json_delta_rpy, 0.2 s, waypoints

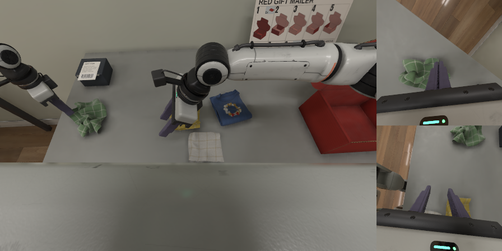R 364 78 136, -3 47 -88, 100 3 -2, 50. L 472 485 50, 0 0 -100, 68 73 0, 2. Base. Head 0 62. Camera 134 0 564, 47 0 -88, 0 -100 0

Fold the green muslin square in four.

{"right": {"position": {"x": 0.0, "y": -0.1, "z": -0.2}}, "left": {"position": {"x": -1.1, "y": -3.0, "z": 25.0}, "rotation": {"roll": 0.0, "pitch": -0.5, "yaw": -2.0}, "grip": 0.01}, "base": {"forward": -0.1, "left": 0.0, "turn_left": 0.0}, "head": {"pan": -0.1, "tilt": -0.1}}
